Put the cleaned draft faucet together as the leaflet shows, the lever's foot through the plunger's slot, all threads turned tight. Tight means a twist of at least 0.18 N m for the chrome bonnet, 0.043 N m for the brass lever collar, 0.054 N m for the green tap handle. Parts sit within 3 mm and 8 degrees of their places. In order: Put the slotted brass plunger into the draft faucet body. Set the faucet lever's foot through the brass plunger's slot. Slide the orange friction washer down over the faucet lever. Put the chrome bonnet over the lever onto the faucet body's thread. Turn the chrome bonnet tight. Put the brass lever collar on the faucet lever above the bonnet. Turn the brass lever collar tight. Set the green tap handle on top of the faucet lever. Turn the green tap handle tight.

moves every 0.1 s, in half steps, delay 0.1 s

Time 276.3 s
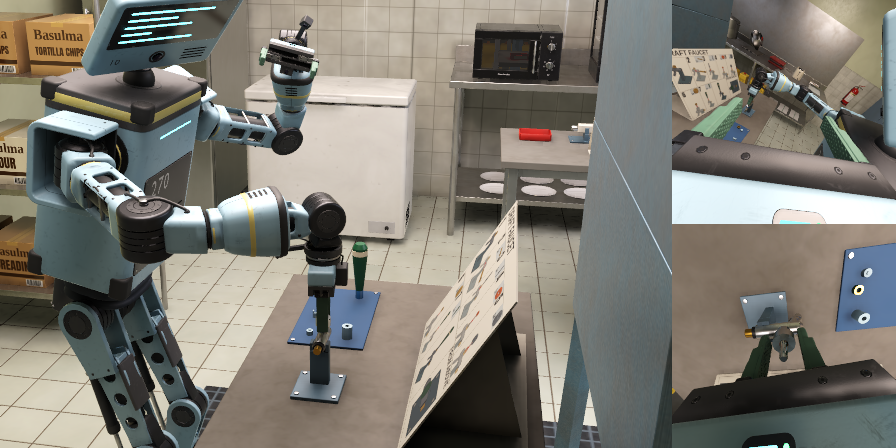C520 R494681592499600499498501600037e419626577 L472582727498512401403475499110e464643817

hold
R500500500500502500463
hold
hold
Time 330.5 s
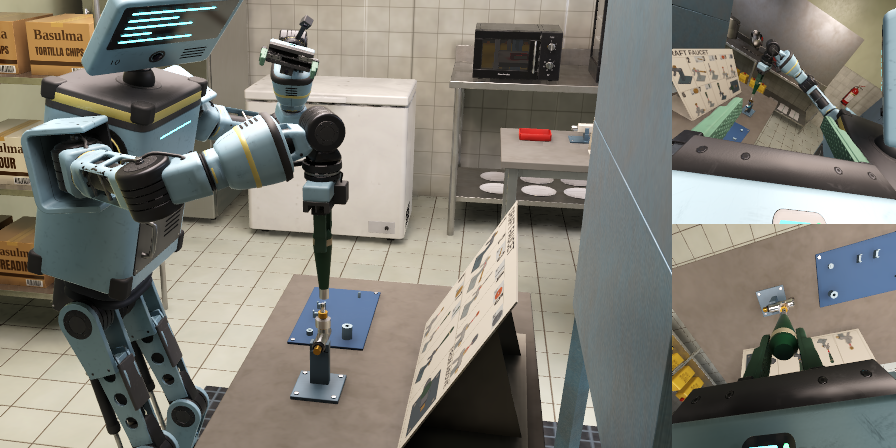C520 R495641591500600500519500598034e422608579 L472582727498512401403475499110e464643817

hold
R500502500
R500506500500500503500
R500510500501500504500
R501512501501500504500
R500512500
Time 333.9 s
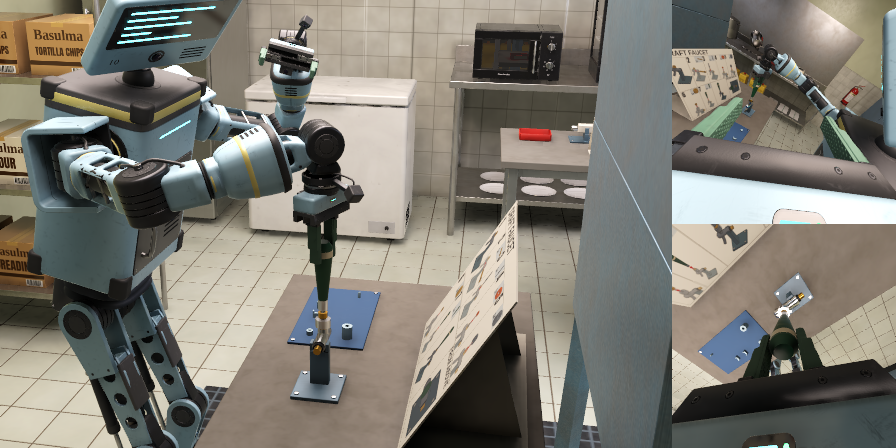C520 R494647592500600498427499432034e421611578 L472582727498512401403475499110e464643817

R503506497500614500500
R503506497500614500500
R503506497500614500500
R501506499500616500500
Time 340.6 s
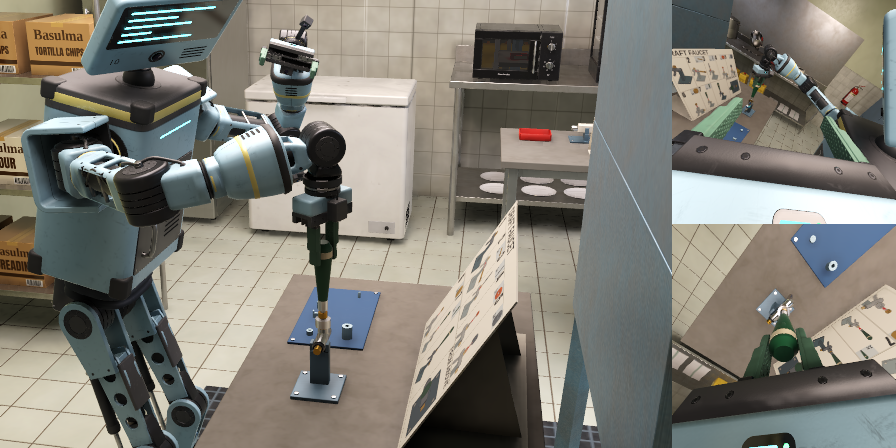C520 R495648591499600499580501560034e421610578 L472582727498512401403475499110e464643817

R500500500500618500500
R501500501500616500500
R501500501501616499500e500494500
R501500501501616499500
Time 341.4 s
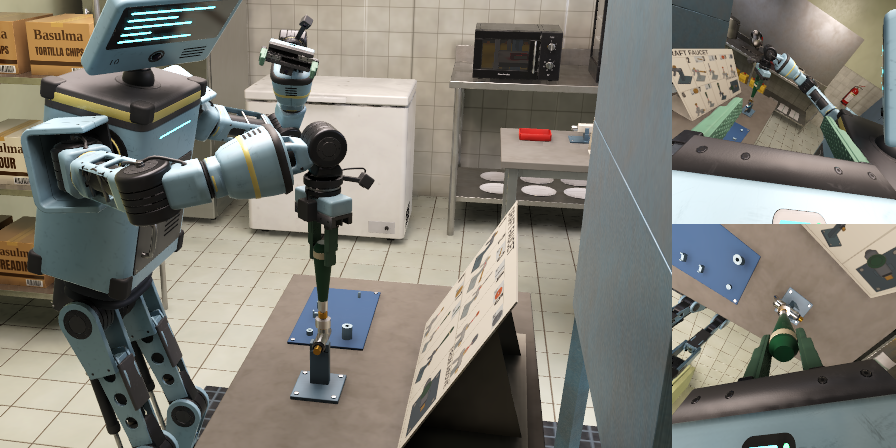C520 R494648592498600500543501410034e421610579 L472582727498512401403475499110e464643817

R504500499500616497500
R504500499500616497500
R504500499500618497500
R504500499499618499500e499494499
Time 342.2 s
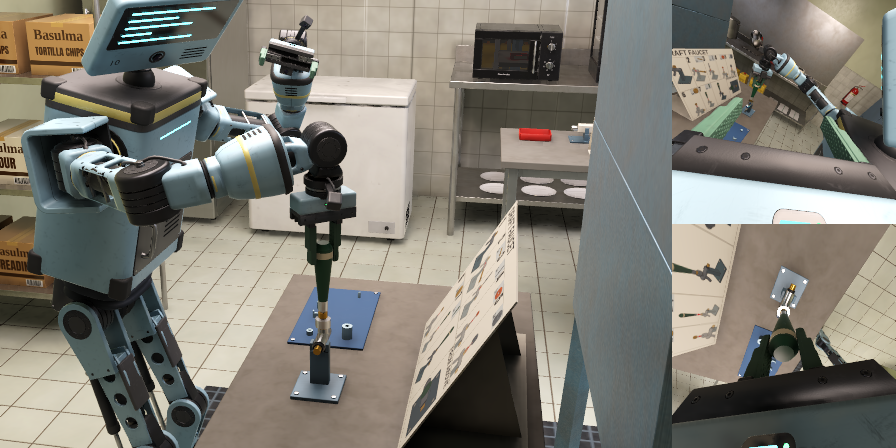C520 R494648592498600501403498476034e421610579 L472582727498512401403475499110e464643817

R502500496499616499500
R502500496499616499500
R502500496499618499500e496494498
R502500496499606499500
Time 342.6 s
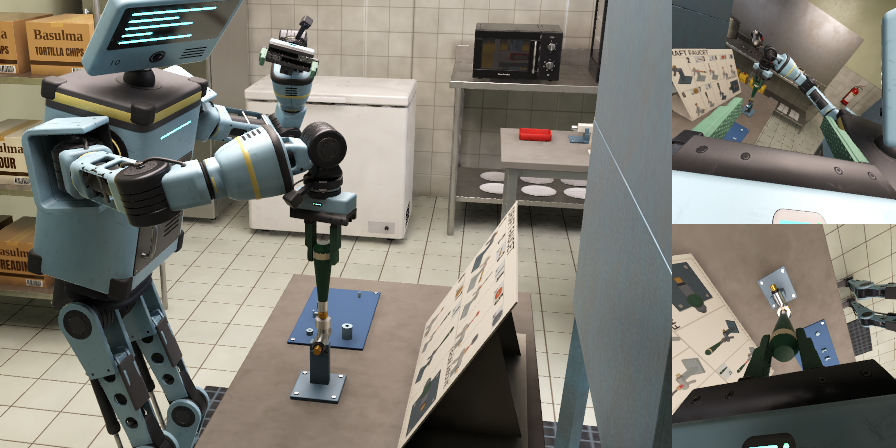C520 R495648592499600501419499559034e421610578 L472582727498512401403475499110e464643817

R500500497499564499500
R500500497499522499500
hold
hold
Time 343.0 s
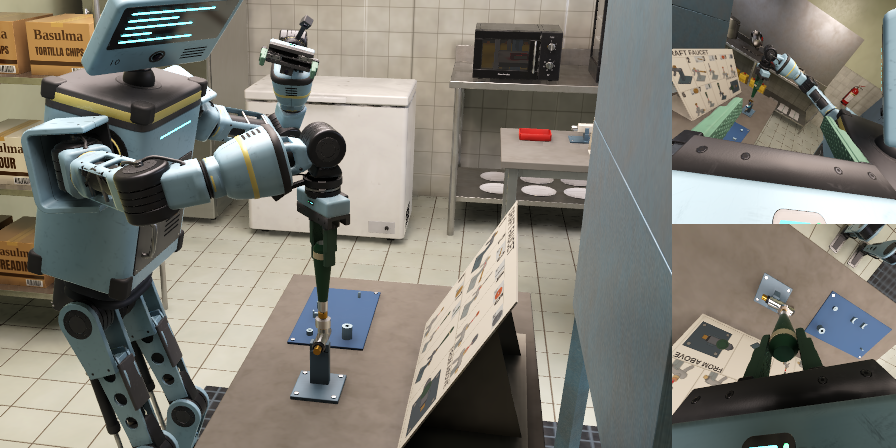C520 R495648592499600500449499586034e421610578 L472582727498512401403475499110e464643817

R500500497500500500510
hold
hold
hold
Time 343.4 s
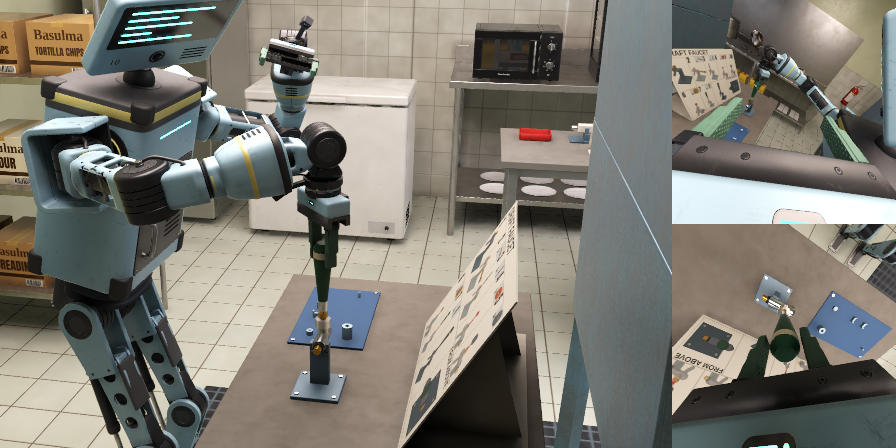C520 R495648591499600501449499586044e421610578 L472582727498512401403475499110e464643817

R500500500499488499500
R500500500499446499500
R500500500500404500500
R500500500499386501500
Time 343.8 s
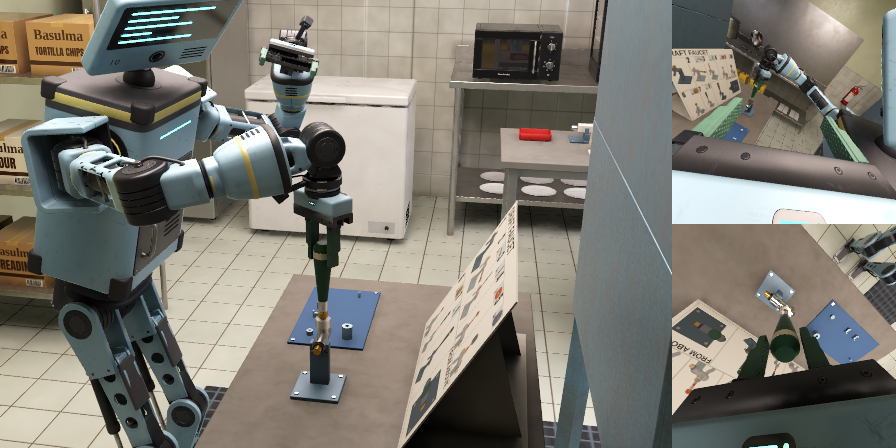C520 R494648591499600500420499560044e421610578 L472582727498512401403475499110e464643817

R500500500499384501500
R500502500500384500500
R500502500500382500500
R500500500500382500500
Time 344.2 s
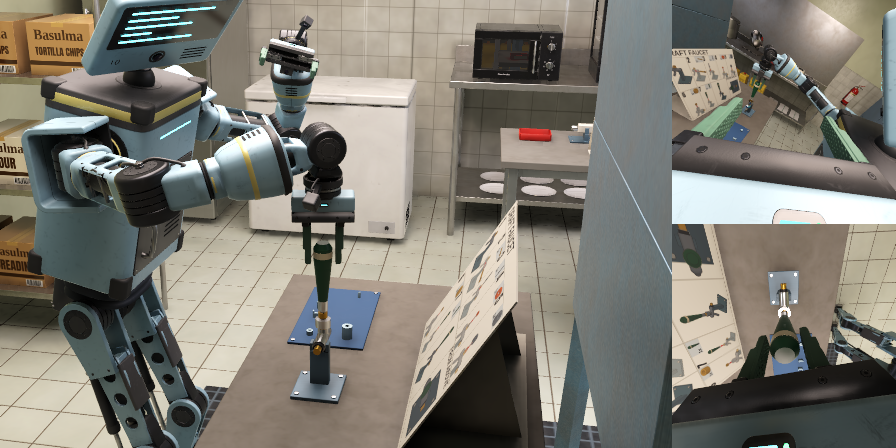C520 R494649591499600500406499466044e421610578 L472582727498512401403475499110e464643817

R500498500500384500500
R500500500500382500500e500494500
R500500500500382500500
R500498500500382500500
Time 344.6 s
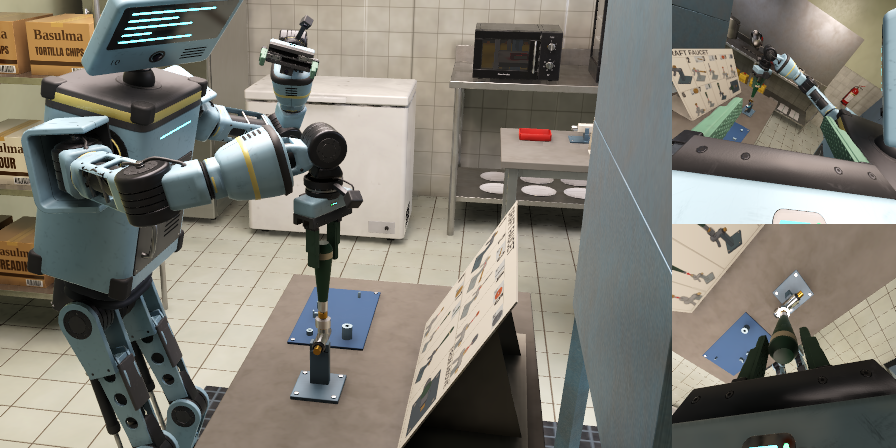C520 R494648591498600500467500406044e421610578 L472582727498512401403475499110e464643817

R500500500500384500500
R500502500500384500500
R500502500500382500500
R500500500500382500500
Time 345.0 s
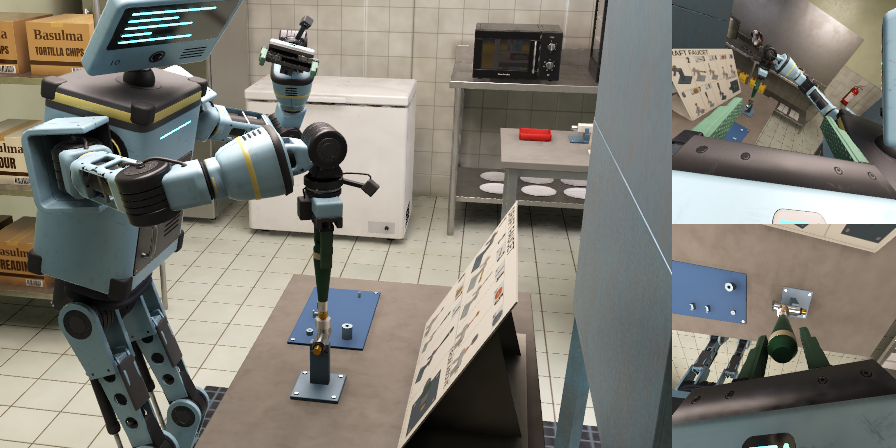C520 R495649591498600500543501410044e421610579 L472582727498512401403475499110e464643817

R500498500500384500500
R500498500500382500500
R500500500500382500500e497494500
R500500500500384500500
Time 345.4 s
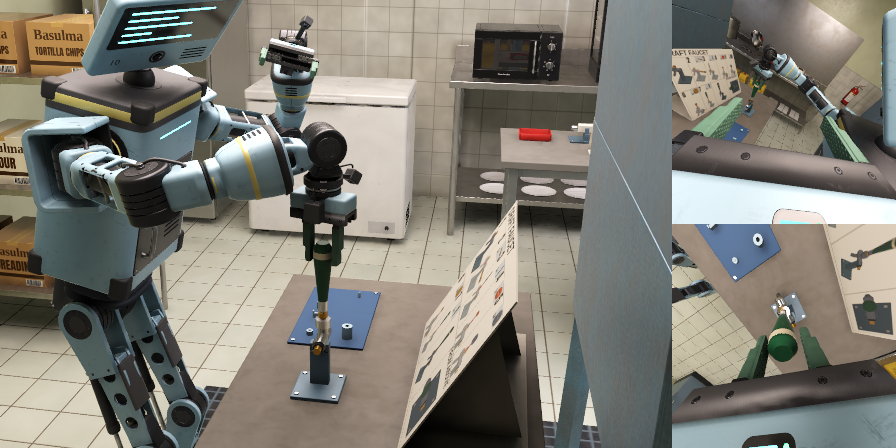C520 R494649591498600499597501476044e421610579 L472582727498512401403475499110e464643817

R500500500500384500500
R500504500500382500500
R500500500500382500500
R500498500500384500500
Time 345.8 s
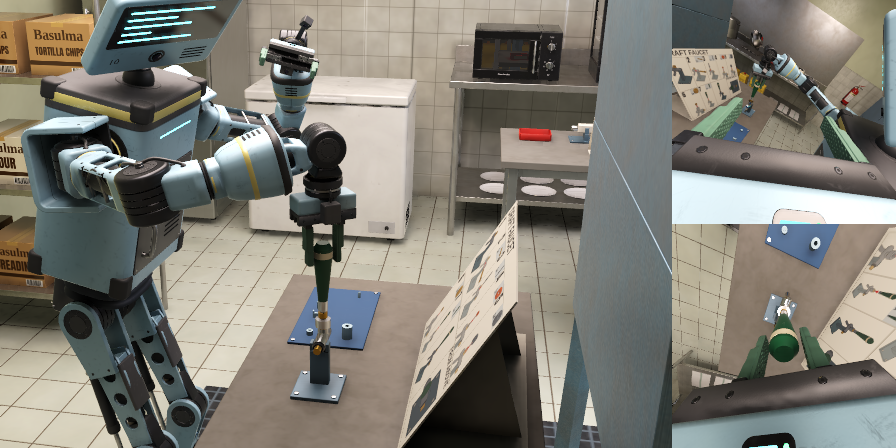C520 R494649591499600500580501560044e421610578 L472582727498512401403475499110e464643817

R500500500500384500500
R500500500499384501500
R500500500499394501500
R501500501500436500500
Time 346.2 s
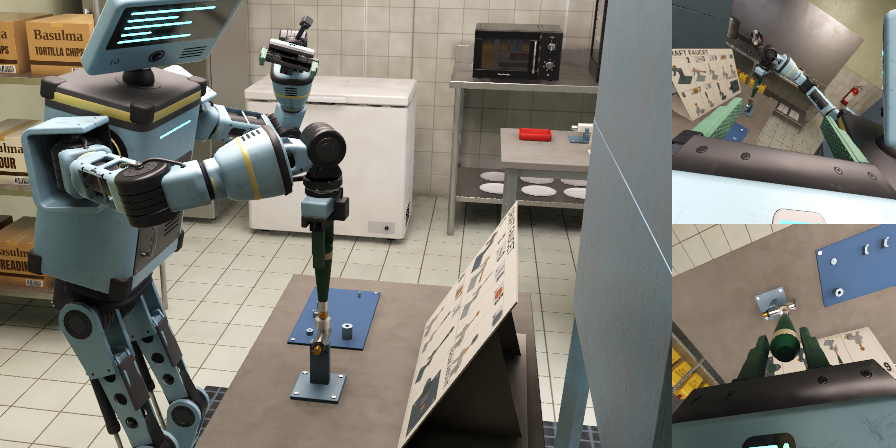C520 R495649591499600499502501600044e421611579 L472582727498512401403475499110e464643817

R500500500
hold
hold
R500500500500500500460
R500500500500500500460
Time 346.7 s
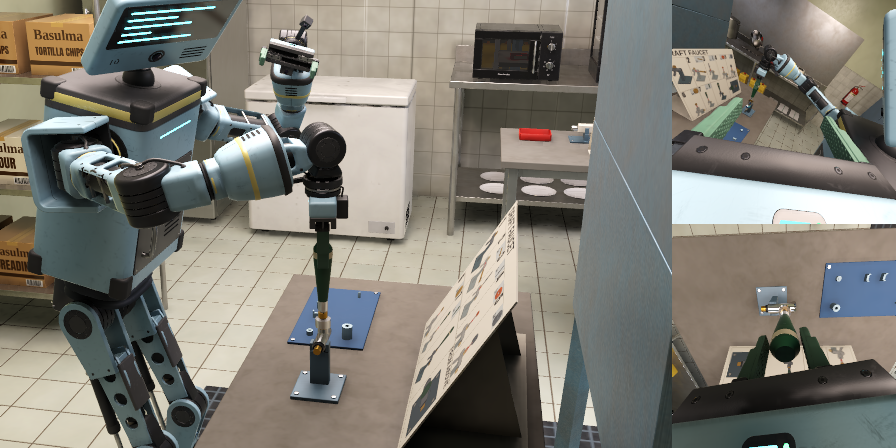C520 R494649591499600500498500600044e421611578 L472582727498512401403475499110e464643817

R500500500500500500461
hold
R500500497500512500500
R500500497500554500500
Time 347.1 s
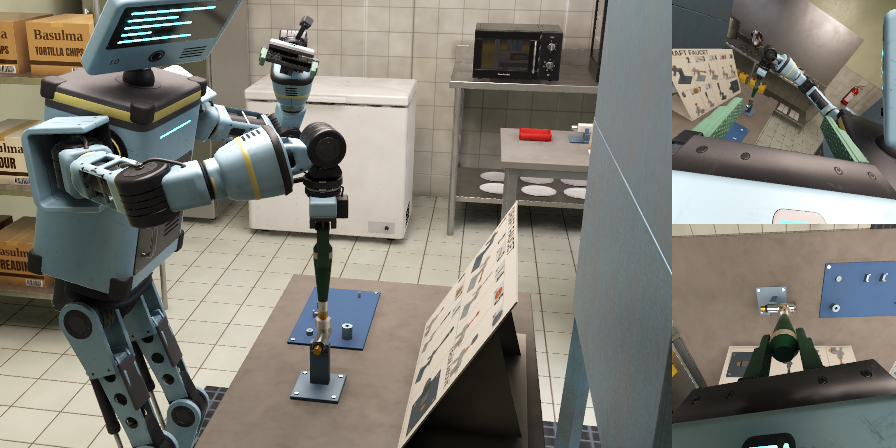C520 R495648592499600500499500600034e421611578 L472582727498512401403475499110e464643817

R499500499500596500500e499494499
R499500499500614500500
R500500500500620500500
R500500500500618500500
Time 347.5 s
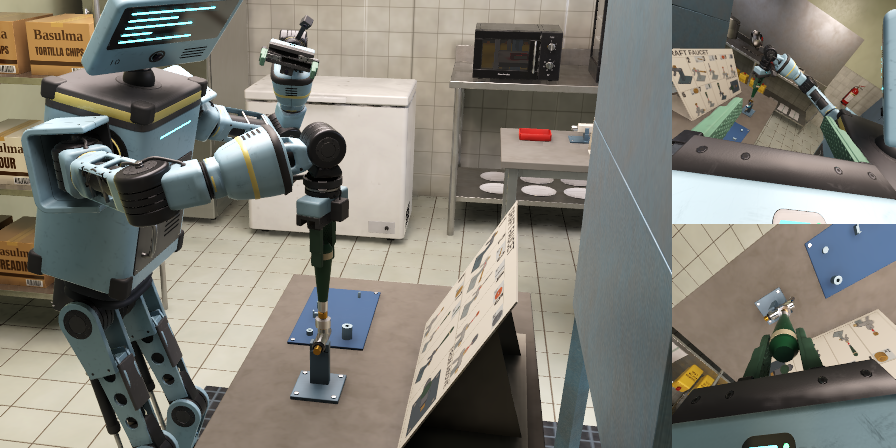C520 R494649592499600499564501577034e421610578 L472582727498512401403475499110e464643817

R500500500500616500500
R500500500501618499500
R500500500501618499500
R501500501500616500500
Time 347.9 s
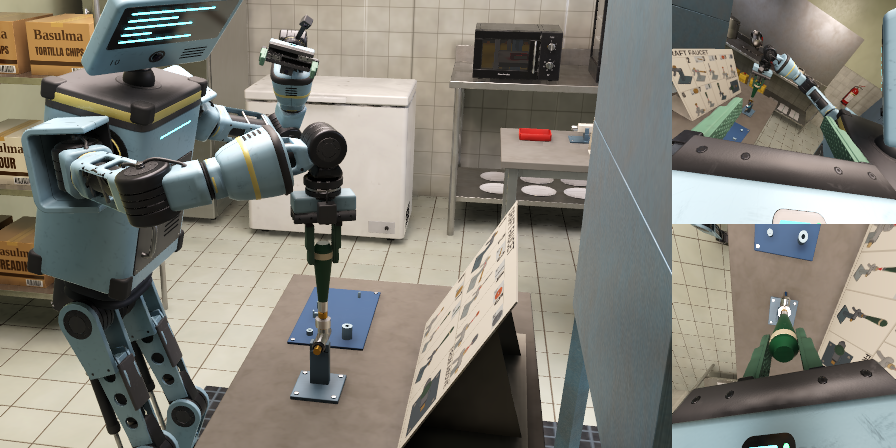C520 R494649591498600500600502498034e421611579 L472582727498512401403475499110e464643817

R501500501501616499500e499494499
R501500501500616497500
R501500501499618499500
R503500500500618500500
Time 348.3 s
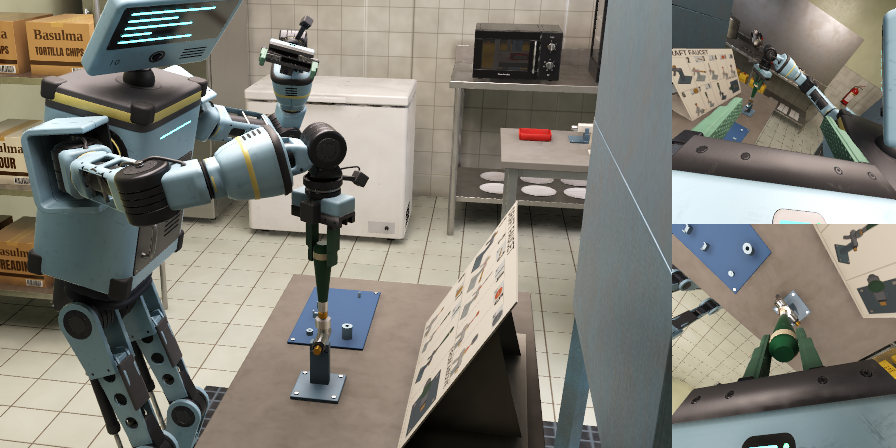C520 R494649592498600500562501422034e421610579 L472582727498512401403475499110e464643817

R503500500501618499500
R503500500499618499500
R503500500499618499500
R503500500500618497500
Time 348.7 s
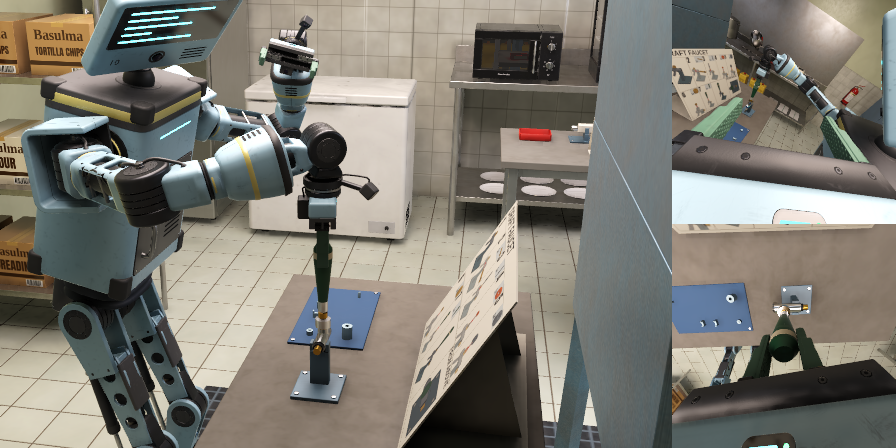C520 R494649592498600500478500402034e421610579 L472582727498512401403475499110e464643817

R504500499499618499500e497494500
R504500499500618500500
R504500499499618499500
R503500497499616499500
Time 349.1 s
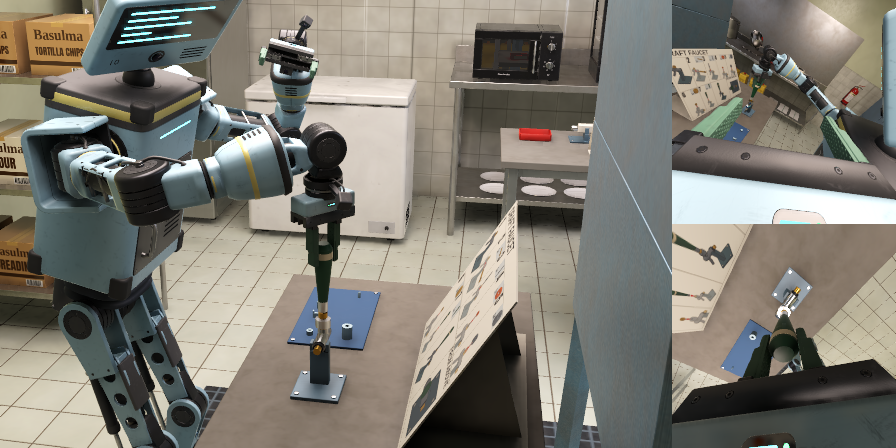C520 R494649592499600500406499466034e421610579 L472582727498512401403475499110e464643817

R503500497500616497500
R503500497499616499500
R503500497500618500500
R503500497500618497500
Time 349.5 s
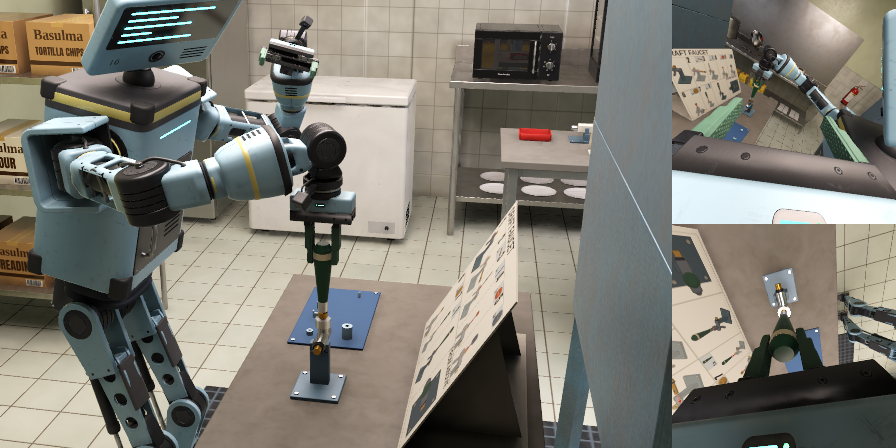C520 R495649592499600500409499541034e421610579 L472582727498512401403475499110e464643817

R503500497499606499500e496494498
R503500497499564499500
hold
hold
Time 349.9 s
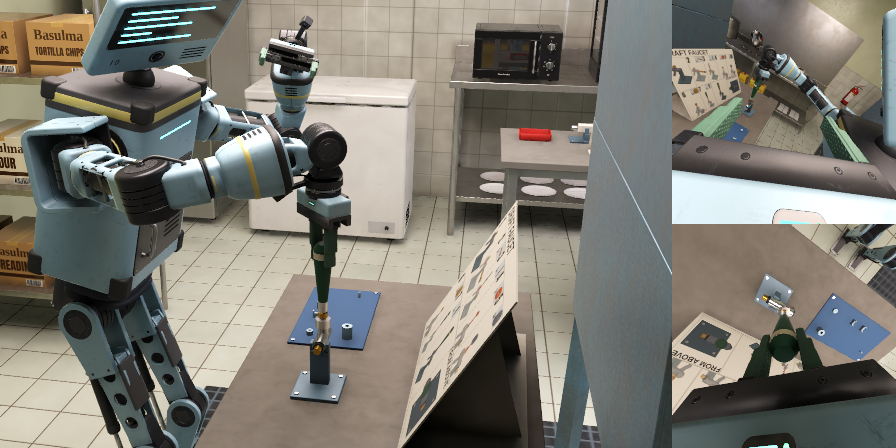C520 R495649592499600500449500586034e421610579 L472582727498512401403475499110e464643817

R502500496499500499510
hold
R501500499
R500500500500468500500
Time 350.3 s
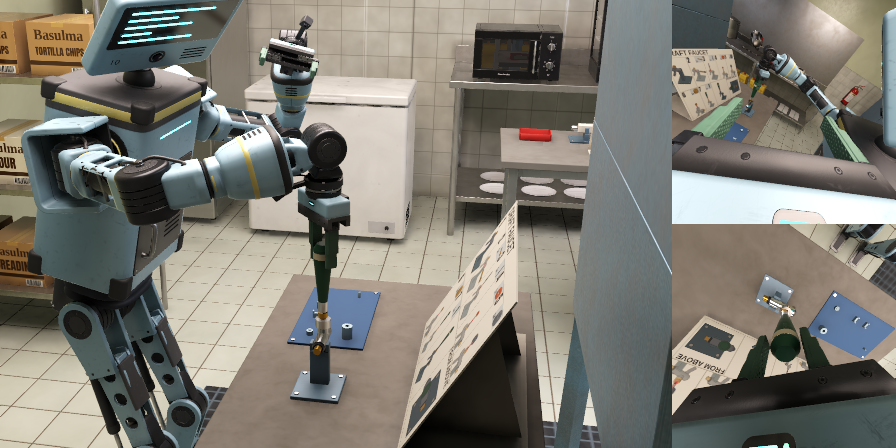C520 R495649591499600499450500586044e421610578 L472582727498512401403475499110e464643817

R499500501500420500500
R499500501500392500500
R500500500500384500500
R500500500500384500500
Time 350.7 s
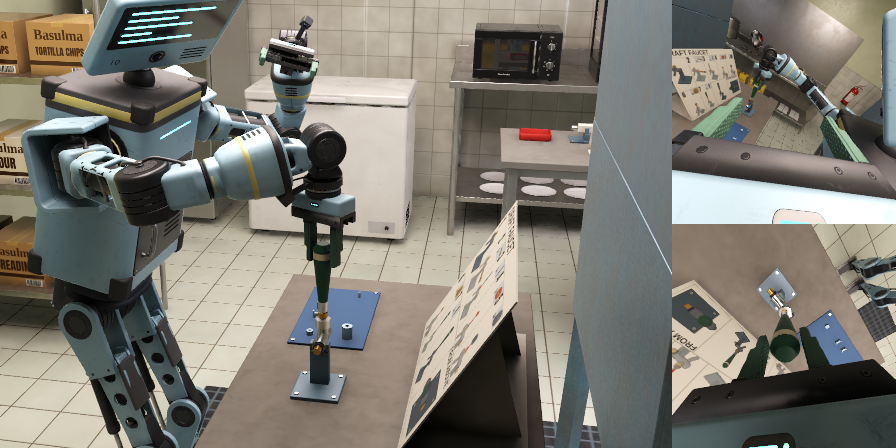C520 R495649591499600500409500542044e421610578 L472582727498512401403475499110e464643817

R500500500500382500500
R500500500500382500500
R500500500500382500500
R500500500500384500500
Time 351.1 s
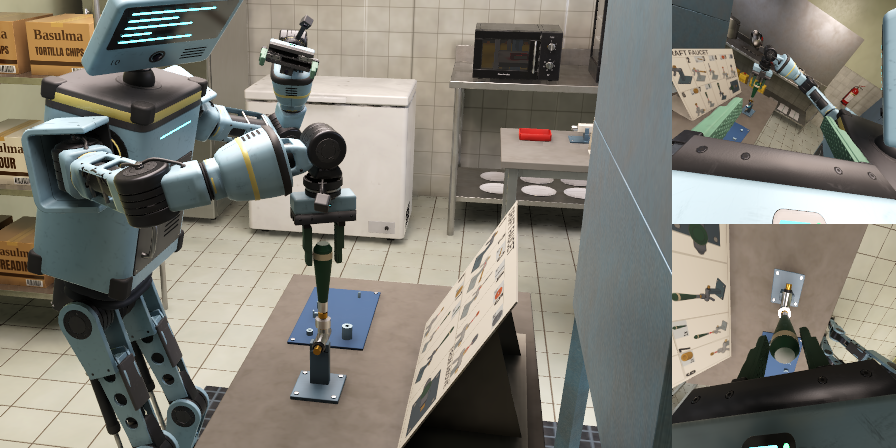C520 R495649591499600500410499456044e421611578 L472582727498512401403475499110e464643817

R500500500500382500500e500494500
R500500500500382500500
R500500500499384499500
R500500500500384500500
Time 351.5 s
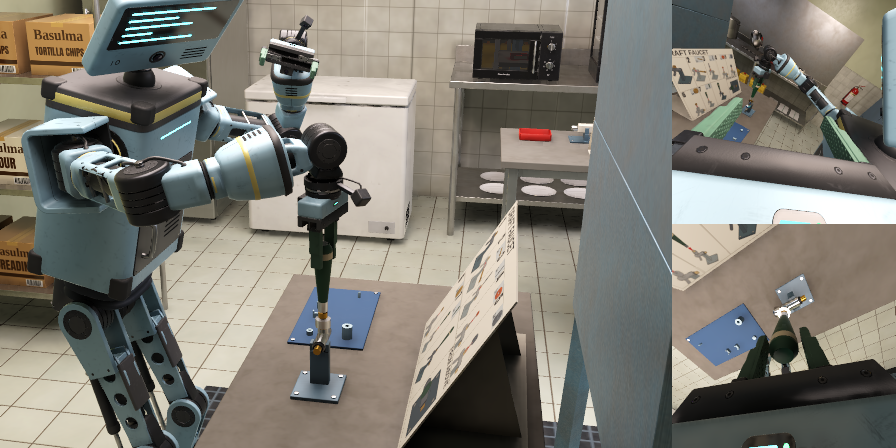C520 R495649591499600500477500403044e421610578 L472582727498512401403475499110e464643817

R500500500500382500500
R500500500500384500500
R500500500500384500500
R500500500500382500500
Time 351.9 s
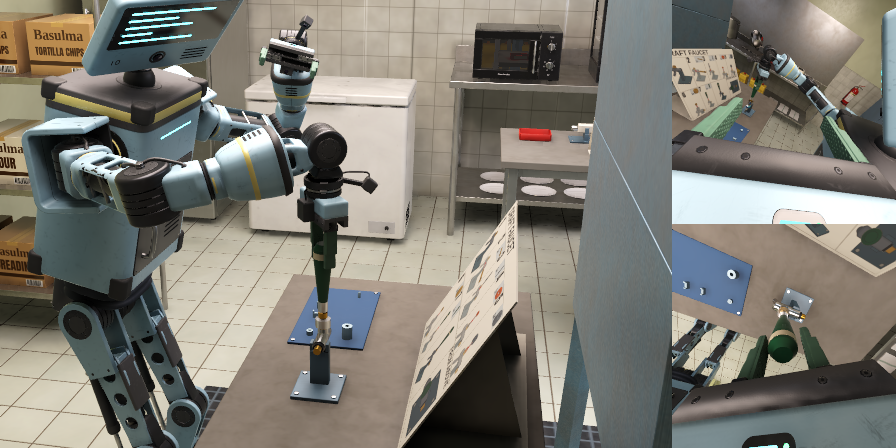C520 R495649591498600500561501421044e421611579 L472582727498512401403475499110e464643817

R500500500500382500500
R500500500500382500500e497494500
R500500500499382499500
R500498500499384499500
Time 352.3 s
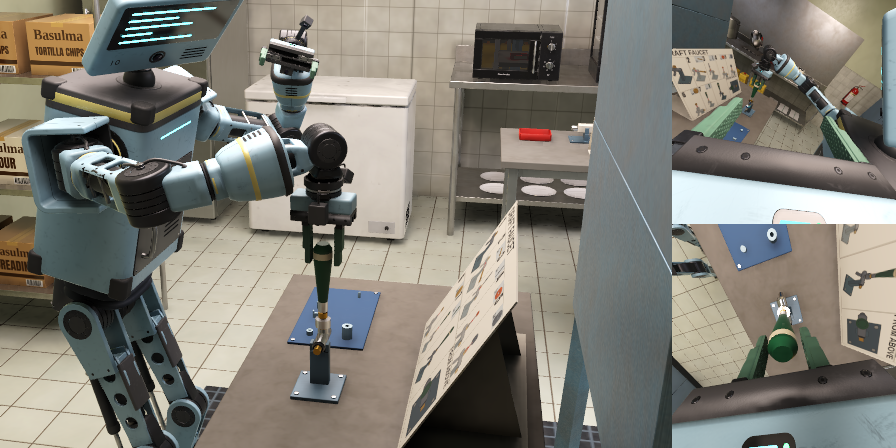C520 R495649591499600500600501497044e421610578 L472582727498512401403475499110e464643817

R500502500499382501500
R501500499499384501500
R501500499500384500500
R500500500500384500500
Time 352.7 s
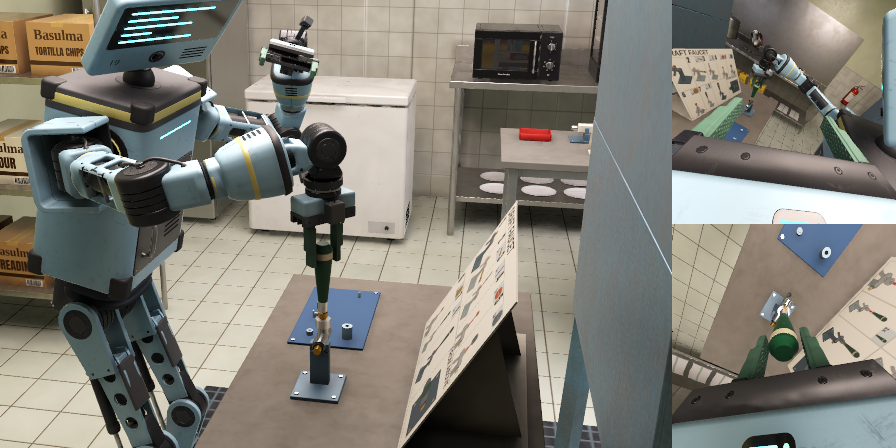C520 R495649591499600499557501582044e421610578 L472582727498512401403475499110e464643817

R500500500500382500500
R500500500500414500500
R500500500500460500500
hold
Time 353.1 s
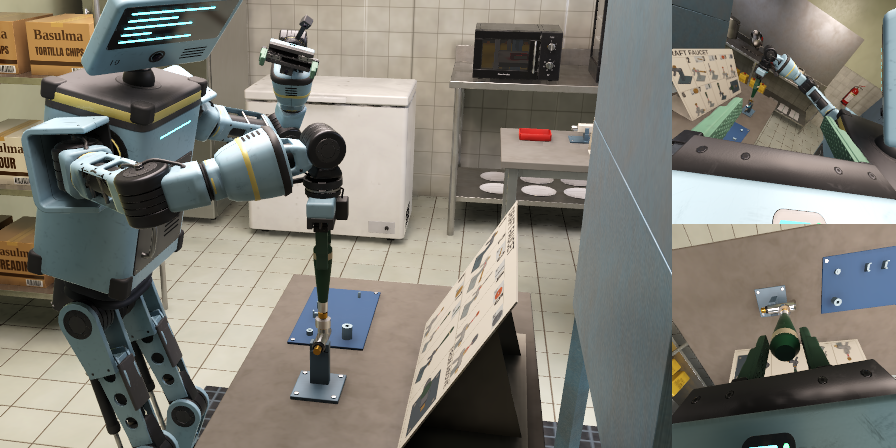C520 R495649591500600500500500600044e421611578 L472582727498512401403475499110e464643817

hold
R500500500500502500460
R500500500500502500460
R500500500500500500464
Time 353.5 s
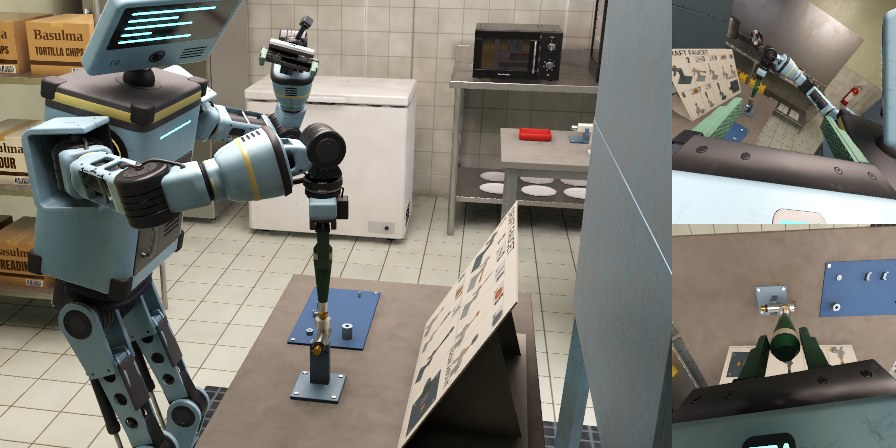C520 R495649592500600500499500600034e421611578 L472582727498512401403475499110e464643817

R500500497500500500500
hold
R500500497500530500500
R500500497500574500500e499494499
R499500499500602500500
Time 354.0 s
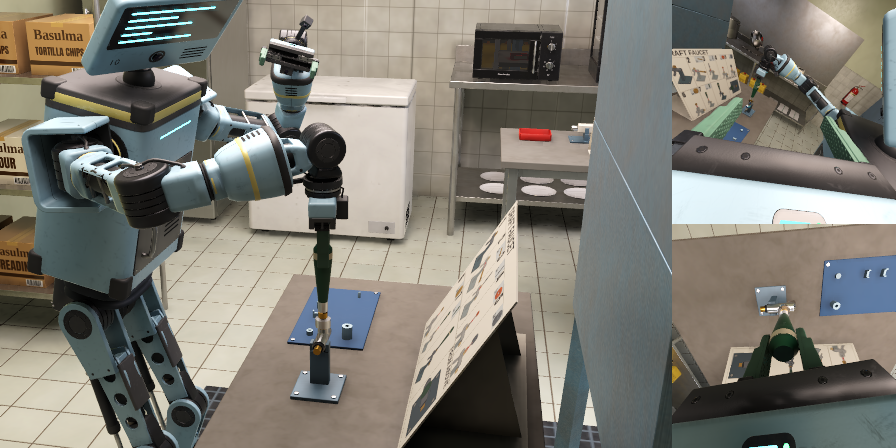C520 R495649591500600500524501597034e421610578 L472582727498512401403475499110e464643817

R499500499500612500500
R499500499500612500500
R497500500500610500500
R497500500500610500500
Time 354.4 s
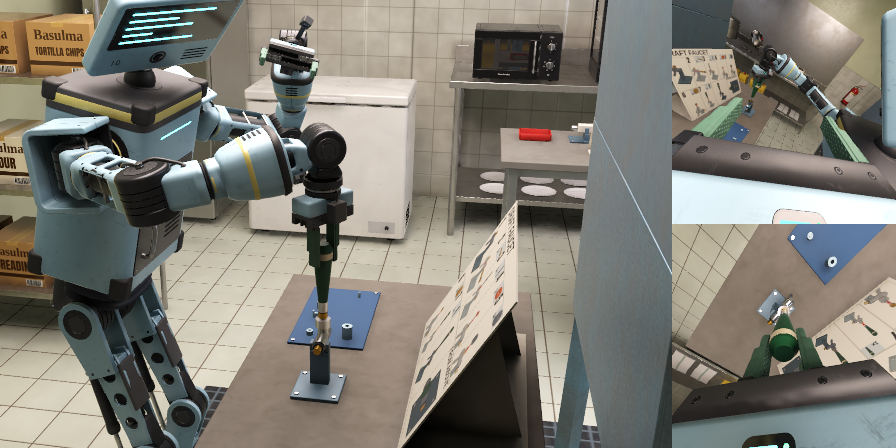C520 R494649591499600499588501547034e421610578 L472582727498512401403475499110e464643817

R499500501500612500500
R499500501500610500500
R499500501501610499500e500494500
R500500503501610499500
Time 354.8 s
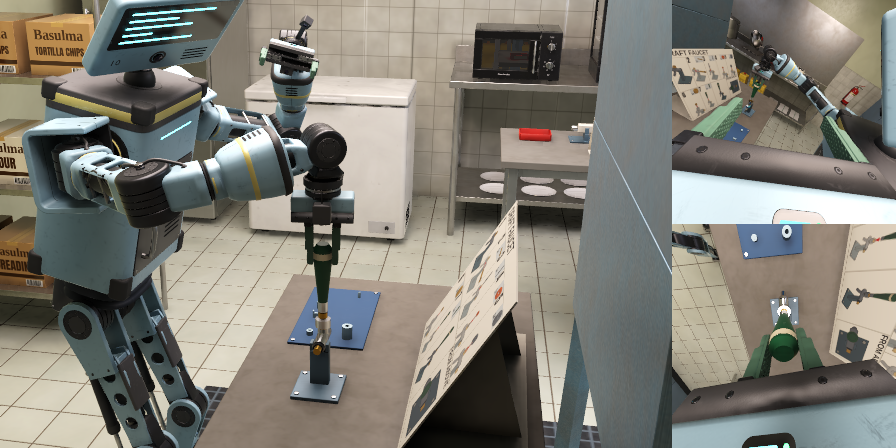C520 R494649591498600499594501465034e421610578 L472582727498512401403475499110e464643817

R500500503501610499500
R503500503501610499500
R503500503501610499500
R503500503501610499500
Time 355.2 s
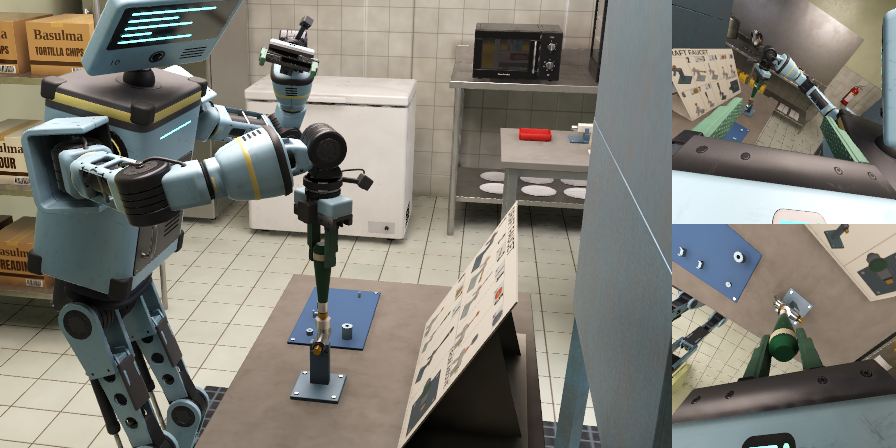C520 R494649592498600500547501412034e421610579 L472582727498512401403475499110e464643817

R503500503501610499500
R503500503500610500500
R504500502499610499500
R504500502500612497500e499494499
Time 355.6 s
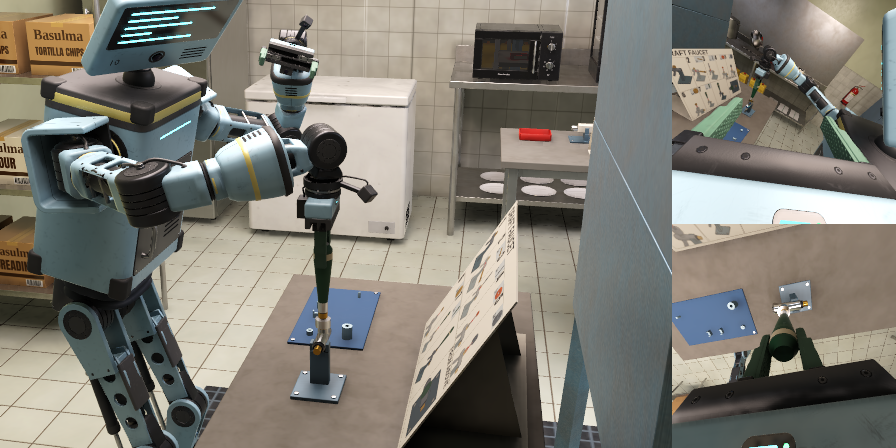C520 R494649592498600500466500406034e421611579 L472582727498512401403475499110e464643817

R506500500500610497500
R506500500499610499500
R504500499500610497500
R504500499500610497500
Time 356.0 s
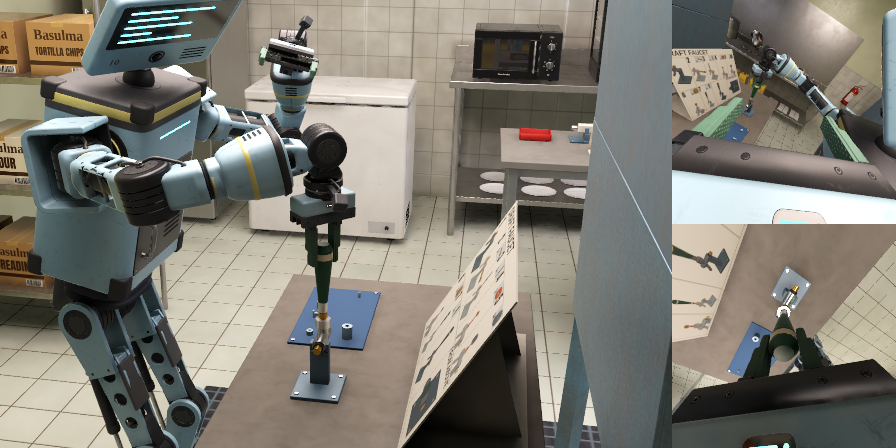C520 R494649592498600501407499463034e421610578 L472582727498512401403475499110e464643817

R504500499499610499500
R503500497499612499500
R503500497500610497500
R503500497499582499500
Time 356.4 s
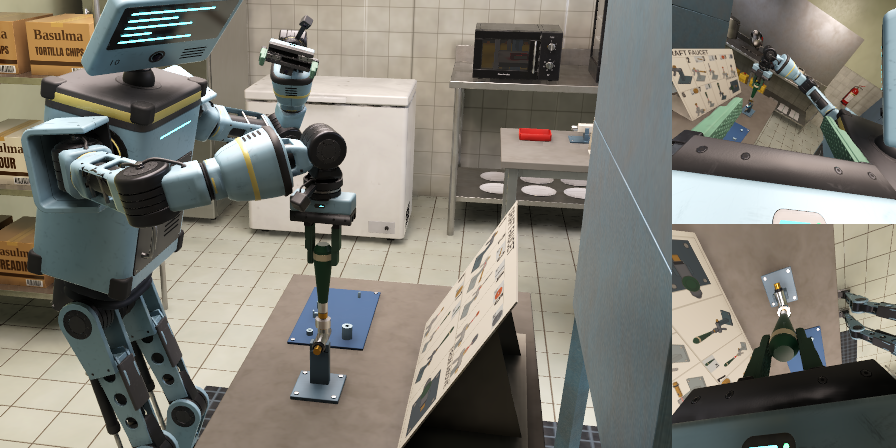C520 R495649592499600500415499553034e421611578 L472582727498512401403475499110e464643817

R503500497499536499500
hold
hold
R503500497499500499510
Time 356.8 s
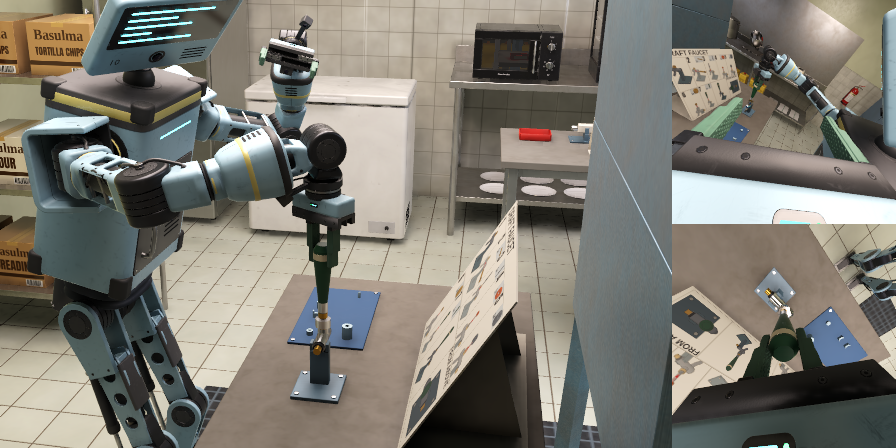C520 R495649592499600500425499566034e421611578 L472582727498512401403475499110e464643817

R503500497499500499509
hold
hold
R499498499500488500500
